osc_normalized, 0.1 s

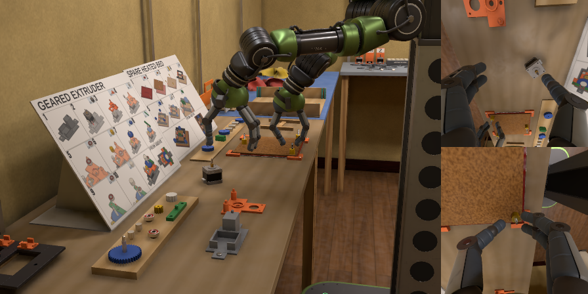R 258 51 51, -6 -1 -100, -100 -7 6, 25, tips 0 -24 146, 12 19 146, -12 18 146. L 368 329 117, 0 0 -100, 99 -14 0, 94, tips 0 56 146, 12 -54 147, -12 -55 147. Base. Camera 80 1456 444, 26 -92 -28, -96 -26 -2

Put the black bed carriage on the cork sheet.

[0.042, -0.141, 0.024, 0.005, -0.014, -0.087, 0.65, 0.000, 0.000, 0.000, 0.000, 0.000, 0.000, 0.000, 0.000, 0.000, 0.000, 0.000, 0.000, 0.000, 0.000, 0.000, -0.49, 0.000, 0.000, 0.000, 0.000, 0.000, 0.000, 0.000, 0.000, 0.000, 0.000, 0.000, 0.000]
